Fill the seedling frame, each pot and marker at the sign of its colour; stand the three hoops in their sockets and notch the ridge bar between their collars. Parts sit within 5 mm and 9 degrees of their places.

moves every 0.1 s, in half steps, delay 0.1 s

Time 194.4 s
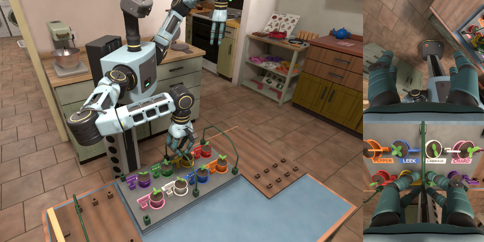C535 R500643405499600499418498443022t519481631i519519631m481518631r481481631e428603385 L545574532500600500473500404111t519566631i519434631m481434631r481566631e499545588

R457450472
R428454448e421470510
R404466429e392464521
R389476418e377466535
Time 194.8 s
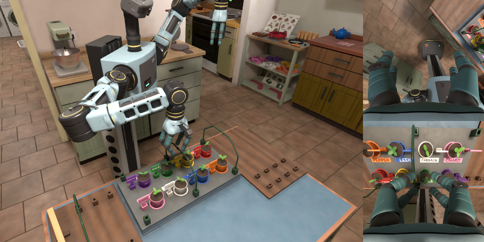C535 R494636400499600498418498443026t519479631i519521631m481522631r481479631e423600386 L545574532500600500473500404111t519566631i519434631m481434631r481566631e499545588

R384486414e375466546
R381492413e385470553
R382496415e392476558
R382498415500502500500
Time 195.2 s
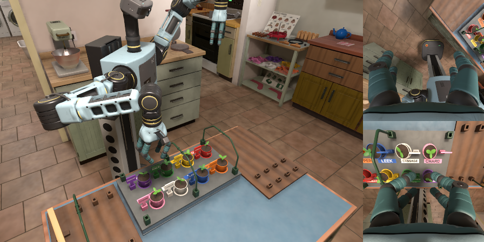C535 R476634386500600499418499443026t519479631i519521631m481522631r481479631e404594392 L545574532500600500473500404111t519566631i519434631m481434631r481566631e499546588

R381500413
R382500412
R381502413
R382502412500500500500e454498543
